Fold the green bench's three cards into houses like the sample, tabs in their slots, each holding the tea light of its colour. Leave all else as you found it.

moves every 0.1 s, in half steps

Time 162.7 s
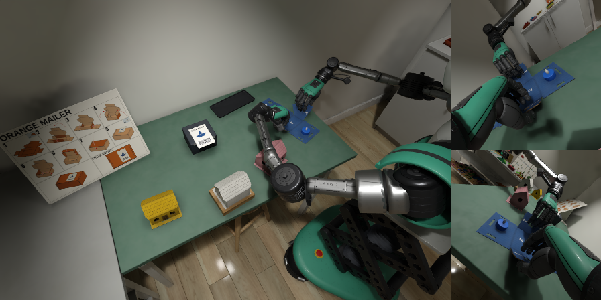C554 R594708460483597480425475439019t515529624i521563626m504564626r488564622l472566610e686661439 L560709434521597513426524437021t515471624i521435625m504436625r488436622l472434609e544661334

R480472483493494489500t500504500i500494500m500494500r500494500l500494500 L525472513490496497500t500496500i500504500m500505500r500506500l500505500
R478476481493496489500t500504500i500494500m500494500r500494500l500494500 L524476517489498495500t500496500i500504500m500505500r500506500l500505500
R478482483493500491500t500505500i500494500m500494500r500494500l500494500 L522482519489500495500t500496500i500504500m500505500r500506500l500505500
R480488481493500491500t499500500i500494500m500494500r500494500l500494500 L522486517491500493500t500501500i500504500m500505500r500506500l500505500
R480492481493500493500t500499500i500494500m500494500r500494500l501494500 L520492517493500493500i500504500m500505500r500506500l500505500
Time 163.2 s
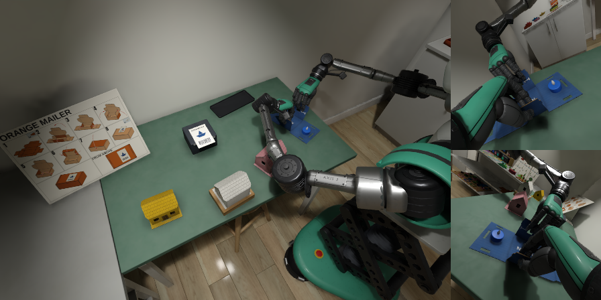C554 R589703456492596475424478439006t515533625i521554626m504554626r488554622l472556610e678657439 L566704438526596504429522434011t515468625i521441625m504444625r488446622l472442609e546659340

R484494484495500495500t500503499i500498499m500499499r500494499l501494499 L518496514493500495500i500505500m500505500l500505500
R489496491496500498500t501509498i500497498m500500499 L511496509i500505500m500505500l500504500
R497498496500500500500t501515496i499495497m500499498 L506496503500500500500i500505500
R505496493509500509500t502517494i499493497m500497498l500499500 L507496493511500507500t500497500i500503500m500501500r500502500l500503500
R514494488520500517500r500498499 L512496483520500517500t501493498i500501499m500500499r500503500l500503500
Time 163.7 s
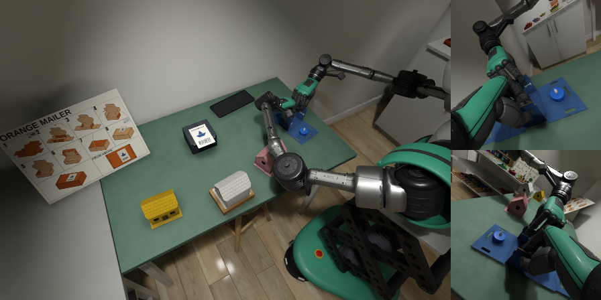C554 R587703454490597476425477438000t515538623i520551625m504552624r488550622l472551609e677657439 L569703439524597506428522434006t515469625i521448625m504449625r488449622l472447609e546659342

R520492482526500521500i500492497m500498499r500497499l500498500e583516512 L517494478526500521500t501487497i500503498m500502499e475498442
R519492480525500523500i500491496e580512508 L519494478525500523500t502482494i499506497m500503498
R517496480525500523500t501513496r501496498l501499500 L517496480526500521500r500503498l501502499
R517500480526502521500i499492497r501496498l502499500 L516500482526500521500t501484495i499505499m500503499l501503499
R517498480526502521500 L514500482526500521500
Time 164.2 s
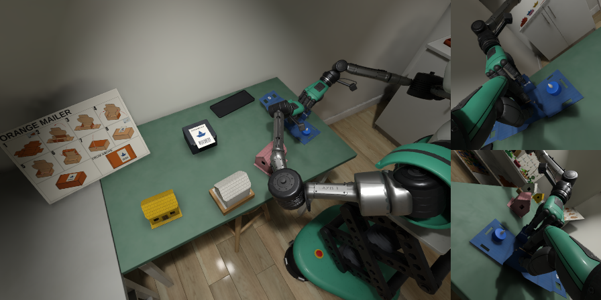C554 R591702450472596499429478433000t515538624i521550625m504551624r487550622l472551610e696661440 L572702435505596528423521440000t515464623i520451624m504451624r487450622l471448610e541659328

R519500480525500523500 L517500480528498522500t501486495i500504498
R519504478525500523500 L519504478526498521500m501503498
R521506478525500523500 L519508478526498521500
R521510474525500523500 L521512476526500521500
R524518473523500523500 L522518472526500521500
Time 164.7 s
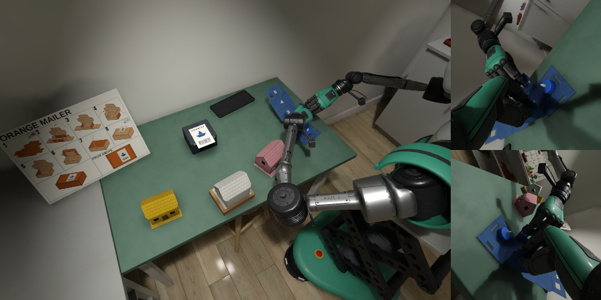C554 R595703445453586520433480428000t515538624i521550625m504551624r487550622l472551610e712664437 L576704430487586548419519444000t515464623i520451623m505451624r487450622l471448610e539659316

R526526471526500521500 L524524471526498519500
R528530471526500521500 L524530471526498519500
R526540473524500521500 L524540473526498519500t502485495i500503499
R521546478522500521500 L519542478524498519500
R514546486518500516500t503514495m500499500l500497499e529506481 L510542485518498516500
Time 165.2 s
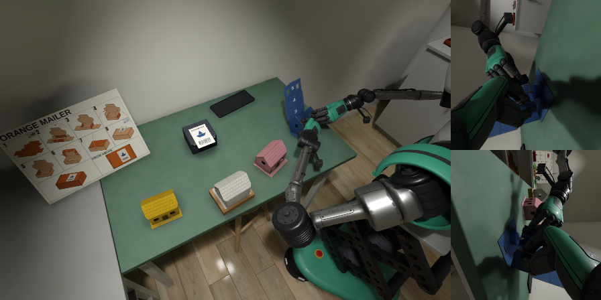C554 R601709438438569537437484424000t513538624i521550625m504551623r487550622l473552610e726666431 L582710423472569566416516449000t513464623i521451624m505451624r487451622l472448610e542665305

R509538491513500512500e518504488 L505534493513498512500t504486495i500504498
R504524497505502505500t505514495e507504493 L500520496507498505500l500502499
R502516500500502500500i499493497 L500512498t505486495r501502499l499502499
Rt506514495r501497499l500496499 Li499505498
Rl499496499
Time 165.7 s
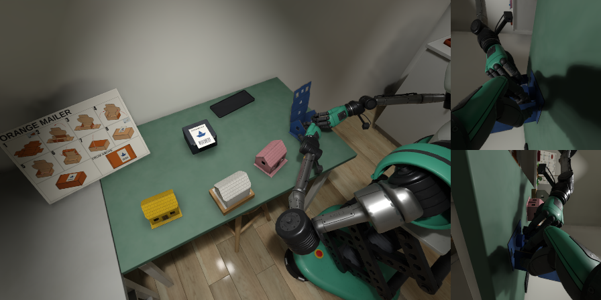C554 R602712437435564541437485423000t513538623i520550625m504551624r488550622l473552610e728666429 L583713422469565570415515449000t514464623i521451624m505451624r488450622l472448609e545669301

L498504500498502498500
R496512500496510498500t506514495 L498506498498508498500
R493514495496516500500t507514495 L495508495500512500500r500502499
R493512495496514500500i500494497 L493508495t505486496
Rr500498499 L494504497500504498500
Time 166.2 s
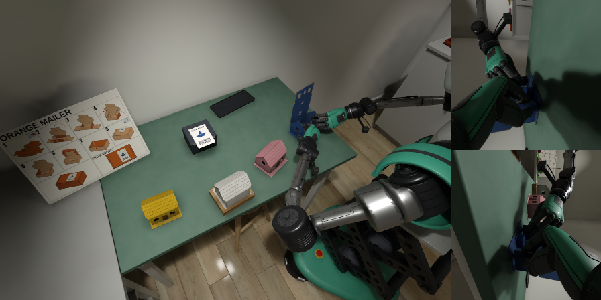C554 R601713436438564545432485428000t513537623i520550624m504551624r488549621l472552610e728668428 L582714421473564572412514454000t514463623i520451624m505451624r487451621l472449609e543665302

hold
L500502502
Rt507514495
R498508500496506500500 Lt506486495i500506497
R496510498496512500500 L498504500
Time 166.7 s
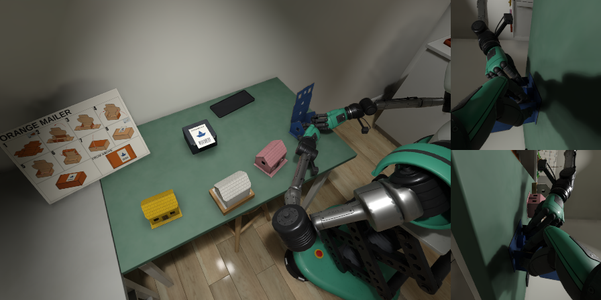C554 R601713436439564547431485429000t514537623i520550624m504551624r488549621l472552610e728669427 L582714422474565572412515455000t514463624i521450624m505451624r487451621l472449609e542664302

R494510497496514498500
R496510500496514498500t508515495 L498504500
R498508502496510500500r500499500
R500508502496506500500l499496498
L500502500
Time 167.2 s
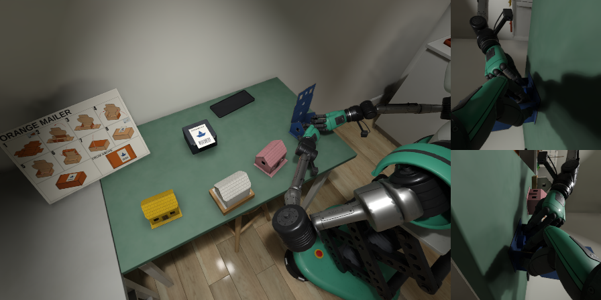C554 R600713435443564551426485435000t514537624i520550624m504551624r488548622l472552610e728675423 L582714421474565572412514455000t515463623i521450624m505450624r487451621l472448609e542664302

hold
Ri500494498
R501504504496498500500
R503502506496494500500 L500500502t506486495i499507497r500501500l499501500
R505502509496490500500 L498498502498502498500
R505504509498490500500t507514495r500498499e500460532
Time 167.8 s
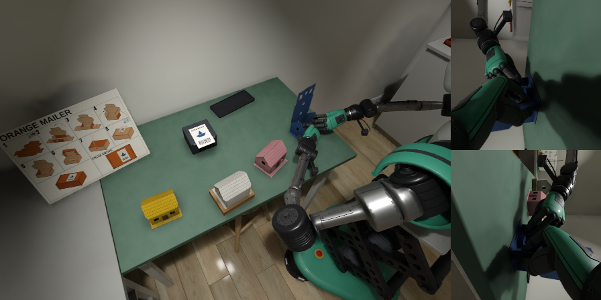C554 R600713435441565548429485431000t515537624i521550625m504551624r488548621l472552610e728671426 L582714421474565572412515455000t515463623i520450624m505450624r487451622l471448610e542664303

R505504509498494500500e499470524
Re499486510
hold
Ll500503499
hold
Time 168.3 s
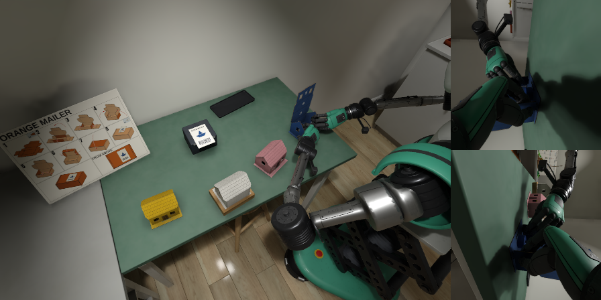C554 R601713436439565546431486429000t515537624i521550625m504551624r487547621l472552610e728667428 L582714421475565571412515456000t515463623i520450624m505450624r487451622l471448610e542663303

hold
R496504500498506500500
R494504499498510500500
R494504497496514500500
R494504499496514500500
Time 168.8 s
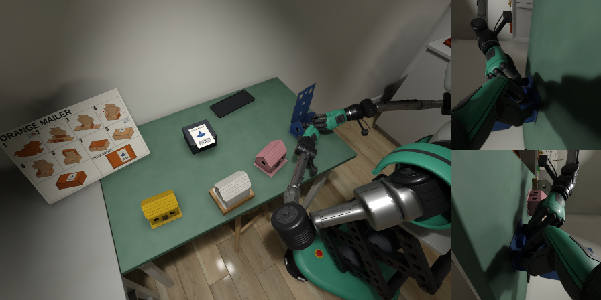C554 R600713435442565549427486434000t515537624i521550625m504551624r487547621l472552610e728671426 L582714421475565571412514456000t515463623i520450624m505450624r487451622l471448610e542663303

R496504500498510502500
R500504502
hold
Rl500496498
hold
R501502504498496500500r501500500 L500498500
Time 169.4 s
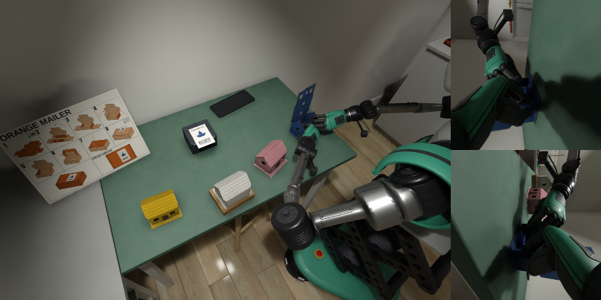C554 R600713435443564551425485435000t515537624i521550625m504551624r487547621l473552609e727674424 L582714422475565571412514456000t515463623i520450624m505450624r487451622l471448610e542663303

R503500508498490500500 L500496502
R505500509498486500500
R507500509498486500500l499496499
R505500507r499500500 Li500508497l501503499
R503502506498496502500
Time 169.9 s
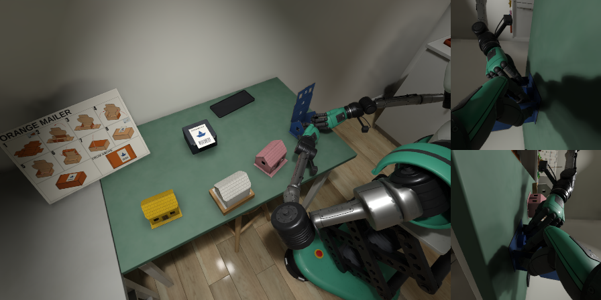C554 R601713437439565545432486428000t515538624i521550625m504551624r488548621l473552610e728666430 L582714422475565571412514456000t515463623i520450624m505450624r487451622l471448610e541663303

hold
Rr500498499
hold
R500500500
R498500500498502500500 L502498502500496500500
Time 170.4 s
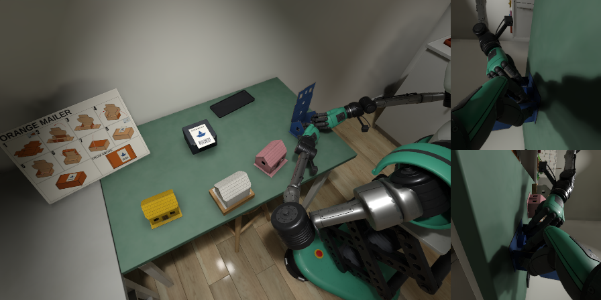C554 R601713437438565545433486428000t515538624i521550625m504551624r487547621l473552610e727665431 L582713422475565571412514455000t516463623i521451624m505450624r487451622l472448610e541663303

R498498500498504500500 L502496502500492500500
hold
L500498502502496498500
Rt506513496
hold
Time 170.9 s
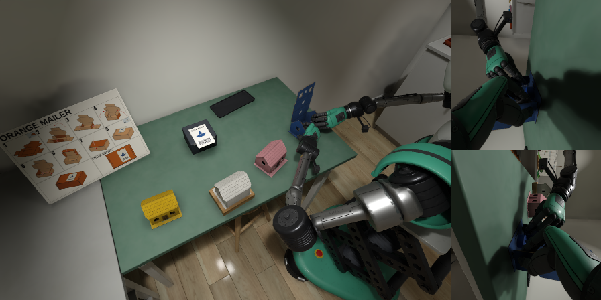C554 R601713437439565545431486429000t515537624i521550625m504551624r487547621l473552610e727666430 L582713422472565570413514452000t516463624i521451624m505450624r487451622l472448610e543666302

hold
R497500496498508502500
R493500493498516502500
L500500500500498498500
R498500500500506502500
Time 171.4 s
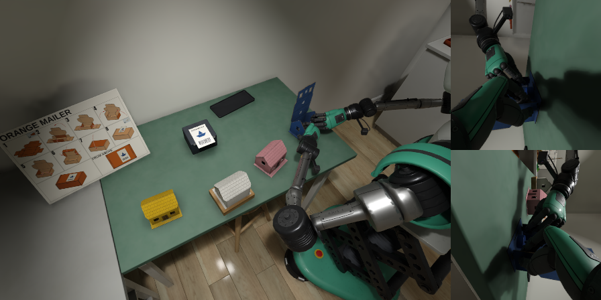C554 R600712436442565549427485434000t515537624i521550625m504551624r487547621l473552610e727670427 L582713422472566570413514452000t516463624i521451624m505450624r487451622l472448610e543666302

hold
hold
R502500500500492500500 L500498500
R505498505500486500500
R505498509
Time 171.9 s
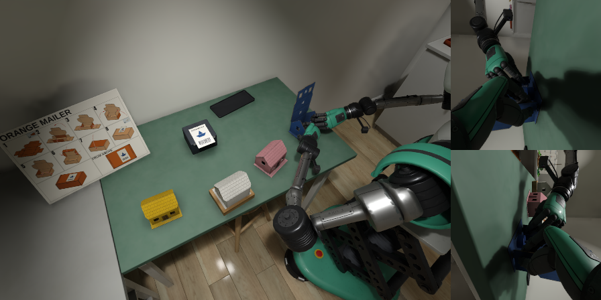C554 R601712437440565546431486429000t516537624i521550625m504551624r487547621l473551610e727667429 L582713422472566570414514452000t516463624i521451624m505450624r487451622l472448610e543666302

Rt505513495i499493497r501500500
R500498500498500502500
hold
hold
Li499508496l502504499
Rt505516494i500492496 Lt505483493i499510495m500504498
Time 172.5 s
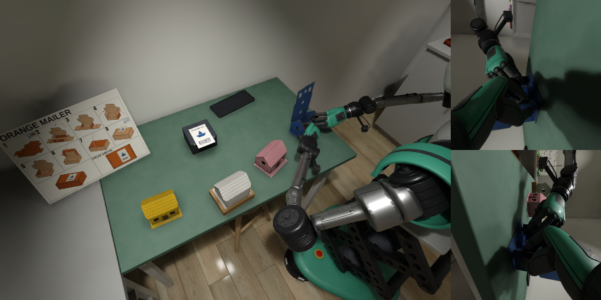C554 R601712437440565545431486429000t516537624i520550625m504551624r488547621l473551610e727665430 L582713422472566570414514452000t516463624i521451624m505450624r487451622l472448610e543666302

R502502498498498502500t506525489i499487493m501496498r500499499l499496499 Lt506474488i498514492m500507497
R504504500500496502500t506526488 L500502498t506473488r501502500
R504506500i499486494m500495498l499495498 L502506498t505472487i497515492m500508497
R502508498 L502508498l501505498
R500512498t507525489l500494498 L502510498m501507497r500502499
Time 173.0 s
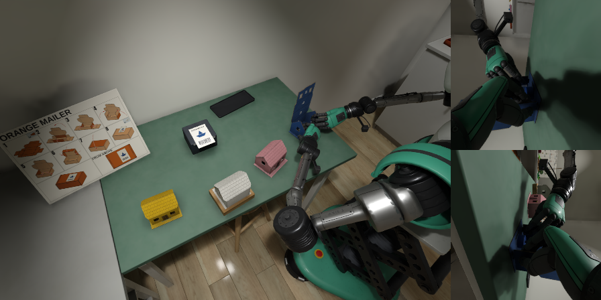C554 R601713437438565545433486427000t515538623i522549625m504550624r488547621l472551610e727664431 L583714422472565570414514452000t515463623i521451624m503451625r488451622l472448610e544667302

R502514500 L500510500m501506497
R502516500 L498510500500498498500
R502518500 L498512500500498498500
L498512502
R500518502
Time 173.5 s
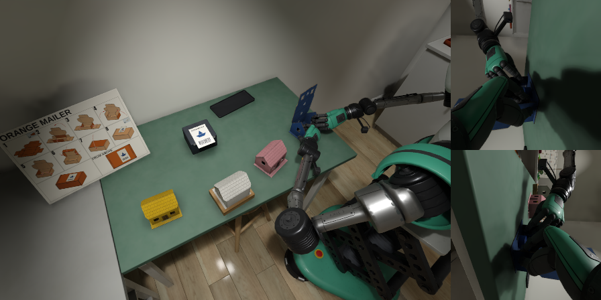C554 R601714437437564545433486427000t515538623i524549625m504550624r488547620l472551610e727664431 L583715422471564571414514452000t515463623i521452624m504451625r488452622l472449610e545668302

hold
hold
R502508502t506520493i496489495m501497499l501496499 L500504502t505479491i498512494m501505497l501503499
R502500502t502507498i498497499m500499500l500499499 L502500500t502493498i499504498m500502499r500501500l500501500
R502500502t500499500i501500500m500501500r500501500l500501500 L502500500t500501500i500499500m500499500r500499500l500499500
R502500502496500500500t500499500i502501500l499501500 L502500500m500498500r500498500l499498500
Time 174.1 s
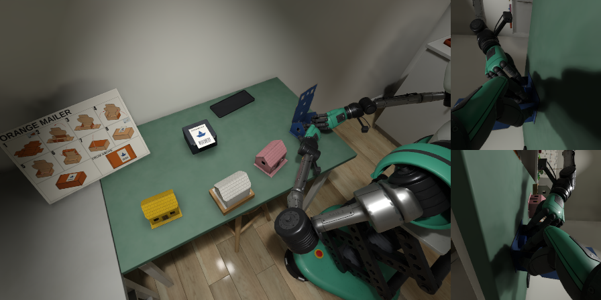C554 R601714437438565545433486428000t515537624i523550625m504551624r488547621l473553610e728664431 L583715422471565570414514452000t515464624i522451624m503451625r488452622l472448610e545668302

Rt500498500i501502500m500502500r500502500l499501500 Lt500501500i500498500m500498500r500497500l500498500
R500498498t500498500i501503500m500502500r500503500l500502500 L500498500t500502500i500498500m500498500r500497500l500498500
R503488494498498500500t500494500i501508500m500508500r500508500l500506499 L502486496498500498500t500506500i500493500m500493500r500493500l500494500
R507472491496496498500t501491500i500514501m500512500r500516501l500514499e507476511 L507472491496500498500t500510500i499488501m500486500r500484501l500487499
R514452486492496497500t501493500i498511500m500510501l500510499 L512452483495498495500t500507500i499488501m500488500r500487500l500490500
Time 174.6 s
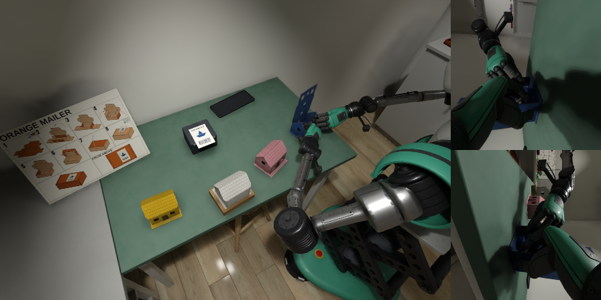C554 R602711436438566542434485427013t515531624i525559625m504559624r488556621l473560610e728662432 L584712421472566569414515451013t515470624i522443624m504442625r488443622l472441610e544667301

R520438482489500495500t500498500m500506501l500507500 L515438478493494491500t500502501l501494499
R528432483481506492500i497502500l500503500 L511426473490488487500r500497499l500496500
R533436490475512489500 L505426474488480480500
R537458509467518486500 L488444482489472476500i500499500l500498500
R537482525464520485500m500501500 L473464491489466474500
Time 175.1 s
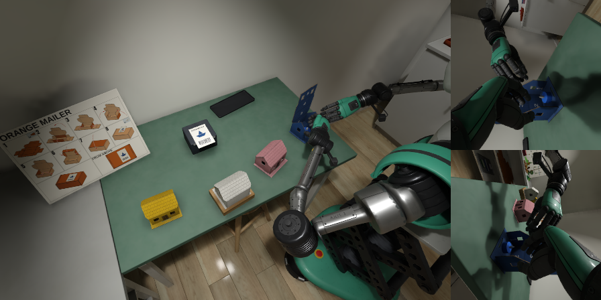C554 R610697433446577534427478435021t515529624i521565626m504565625r488565622l473568609e735653432 L585696415473575560424522439022t515472625i521435625m503435625r487434621l472432609e542662298

R536498535459520487500 L464476496489462474500
R532504538459520487500 L464478498489460474500
R529516542462522483500 L464478498491460475500
R523524543464520481500 L462478495491462475500
R515536544464518479500 L462478495491462473500
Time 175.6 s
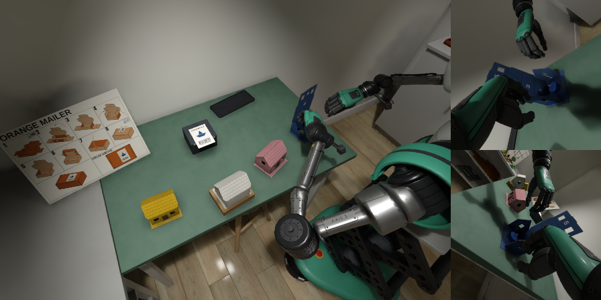C554 R618700442463592513414470459022t515529624i521565626m504566625r488565622l473568609e737650432 L576691414474586543455529416023t515472625i521435625m503435625r487434621l473432609e543663296

R509542543466516480500 L462478497489462472500
R505542541470514482500 L462478497489462474500
R504536533476512485500 L464480498491464477500
R502522518487508490500 L478488497494478485500
hold
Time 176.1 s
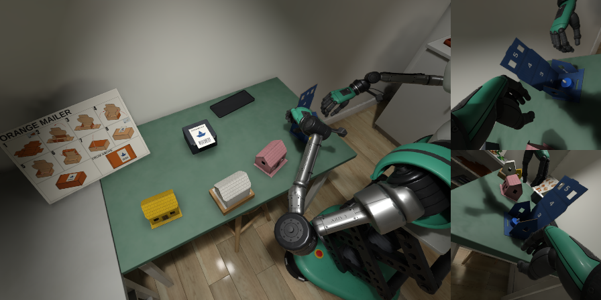C554 R620709450476597493406475476022t515529624i521565626m504566625r488565622l473568609e731654434 L568686413483594529488528405023t515472625i521435625m503435625r487434621l473432609e543664298

L500498498500498500500
R500498500
hold
Rt501500501
R500500500t515504501i501513501m500505502r499502500
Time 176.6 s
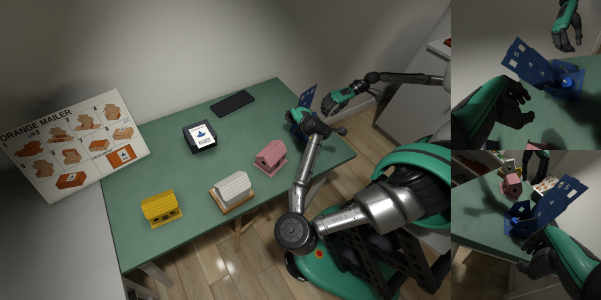C554 R620709451477597494406476476022t515529624i521566626m504566625r488565622l473568609e731654434 L568686412482594529489528405023t515472625i521435625m503435625r487434621l473432609e543664298

Rt539523492i502537498m500519504r499512503l498504500
Rt549542477i504561484m500552500r497541500l495515499
Rt536556461i504558476m501575480r496565485l490536491
Rt504557456i503540475m501559478r496561476l489543482
Ri502518484m501530482r498538477l493532483
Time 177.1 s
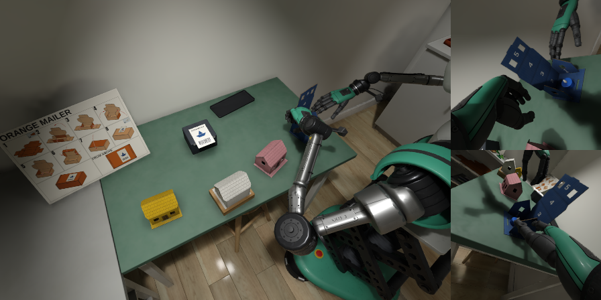C554 R620709451477597494406476476031t568594580i526638603m504644611r483635607l462608598e731654434 L568686412482594529489528405023t515472625i521435625m503435625r487434621l473432609e543664298

Rt490515489i501504496m500510492r500510492l498514490
Rt495501502i501496504m500497503r500498501l500506495
Rt496492511i502488511m500455519r501476515l501494504
Rt489486515i502477517m501405501r504424512l506460514
Rt480481515i502480514m501403454r507402473l514425493
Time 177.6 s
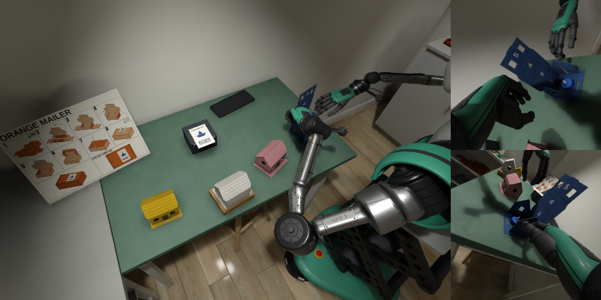C554 R620709451477597494406476476000t551592588i528624614m505574622r485588620l464592604e731654434 L568686412482594529489528405023t515472625i521435625m503435625r487434621l473432609e543664298

Rt479484509i501487508m500442440r506427441l515431461
Rt485490504i500491504m500485457l516464454
Ri500493503l507494472
Rt499497501m500500495l499500489
R498500500l500501495 L498498504500498500500t500502500i500497501m501497501r500497500l500497500
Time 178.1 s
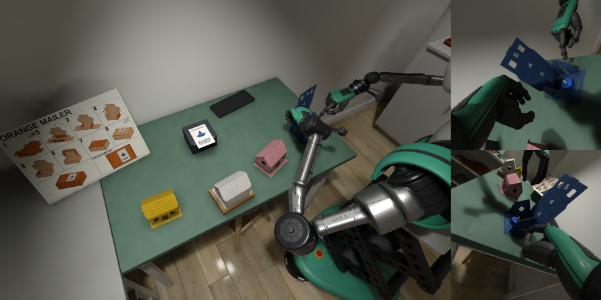C554 R620709451477597494406476476000t533579595i529610621m505540565r490537560l478537557e731654434 L568686412482594529489528405023t515472625i521435625m503435625r487434621l473432609e543664298

R492504503500500496500t500499500r500501499 L485494524495488495500t500508500i500492501m501491501r500492500l500491500
R485508504501500490500t500500499 L474490547487476488500t500513500i500487500m500486500r500489500l500486500
R481510506504500486500t499500500l500500499 L468488563484470484500t501517500i500484500m500483500r500488500l500484500e504520595
R481512508504500486500 L466488564484468484500t501517500i500484500m500484500r500486500l500485499
R481510506504502486500 L466486562484468486500r500487500
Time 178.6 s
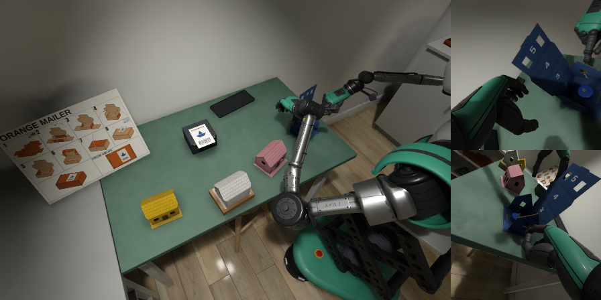C554 R617712452486599496404485476000t533578595i529610621m505540564r490538559l478537554e726655436 L561684425488598515513516402063t515492625i521414626m504414626r487416622l473411609e544668315

R481508504503502488500 L468486561484468486500
R484508502503500488500 L470486563486466486500
R484508502503500490500 L474488563486466486500
R486506500503500492500 L485488569486466486500
R488506499501500494500 L503488571485468488500
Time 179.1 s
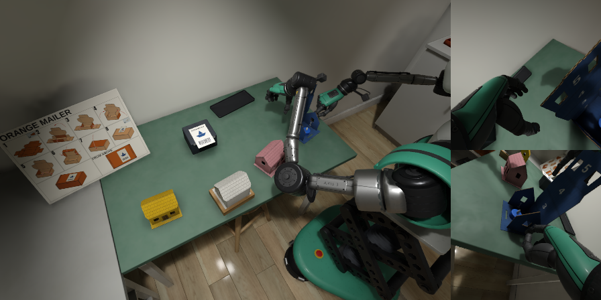C554 R613714453494600499403494476000t532578595i529610621m505540564r490538559l478537554e719657439 L555681441499600499542499409070t515496625i521411626m504411626r487410622l473409608e549665339

R488506497500500496500 L531490572489470491500
R490506499500500496500 L554492569493472493500
R494510499 L563494560495478495500
R498514500 L560496550496482498500
R500518498 L551498541498486498500
